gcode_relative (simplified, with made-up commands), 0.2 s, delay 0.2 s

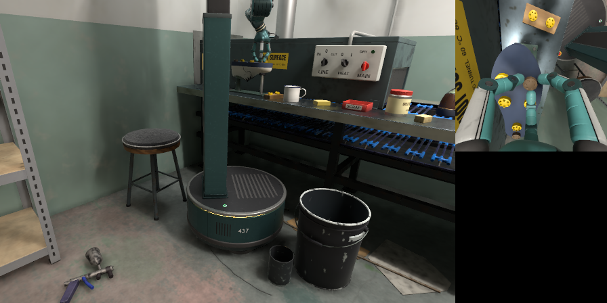R 164 337 885, -1 0 -100, -95 -31 1, 28, tips 0 -23 152, 19 11 152, -20 11 152. Base. Camera -197 -1219 910, 11 93 -35, 99 -11 3

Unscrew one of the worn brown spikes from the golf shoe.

G91 G1 X0.5 Y0.3 Z-1.2 A-0.1 B-0.4 C-20.0 S20.0
M100 (thumb) 0.0 3.4 -0.4
M100 (index) -3.2 -1.5 -1.0
M100 (middle) 4.0 -2.4 -0.6
